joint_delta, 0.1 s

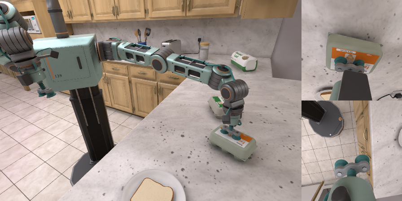R joints 140 9 60 103 49 -43 49, 460 -10 275, -1 12 -99, 63 77 8, 40. L joints 93 36 -14 17 -30 -66 107, 646 645 70, 9 7 -99, 90 42 11, 0. Torso joints 751. Camera 1056 246 517, -86 18 -48, 24 97 -6

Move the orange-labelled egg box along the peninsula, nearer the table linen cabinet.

R502502501502500499500500 L517499458499436509559500 T499
